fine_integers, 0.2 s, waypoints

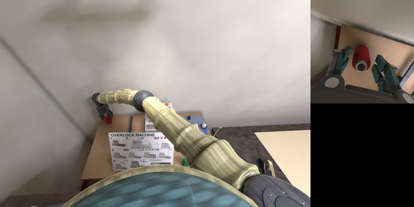R 854 264 84, 0 0 -100, -17 -98 0, 69. Base. Head -13 46. Camera 129 -18 922, 68 -16 -72, -22 -97 0
85414,26372,8400,31253,-2752,-48,6889,0,0,0,-2259,8003

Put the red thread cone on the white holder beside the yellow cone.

85496,26388,8119,31330,-2804,49,6887,-1,2,0,-2251,8003
